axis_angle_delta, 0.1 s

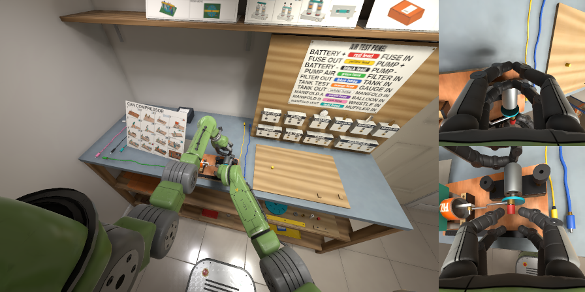R 555 96 66, 55 22 -81, 3 -97 -24, 22, tips 18 -19 146, 18 19 147, -18 19 147, -18 -19 147. L 689 103 76, 18 -40 -90, 0 -91 41, 0, tips 18 7 146, 18 -6 146, -18 -6 144, -18 7 146. Base. Camera 112 19 772, 65 15 -74, 23 -97 0

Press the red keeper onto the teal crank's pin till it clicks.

right position: 0.2 0.0 0.1; rotation: 0.19 -0.96 -0.18 0.1; gripper: 2.1; thumb: 0.0 0.1 0.0; index: 0.0 0.1 0.0; middle: 0.0 0.0 0.0; ring: 0.0 0.0 0.0
left position: -0.4 0.0 -0.5; rotation: 0.03 1.00 0.00 0.4; thumb: 0.0 -0.2 -0.1; index: 0.0 0.4 -0.2; middle: 0.0 0.0 0.1; ring: 0.0 -0.4 -0.2
